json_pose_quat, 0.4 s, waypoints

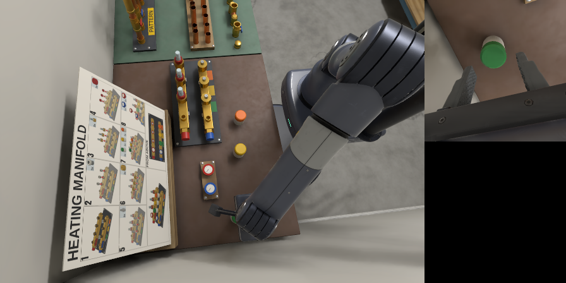R 400 379 84, 0 -1 -100, -1 -100 1, 58. Base. Camera 507 369 801, -6 -31 -95, -99 12 3
{"arm": {"position": [0.400, 0.379, 0.084], "rotation": [0.006, 1.000, -0.005, -0.002], "gripper": 0.058}, "base": [0.000, 0.000, 0.000]}

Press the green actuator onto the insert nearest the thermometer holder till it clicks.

{"arm": {"position": [0.400, 0.382, 0.076], "rotation": [0.003, 1.000, -0.005, -0.001]}}
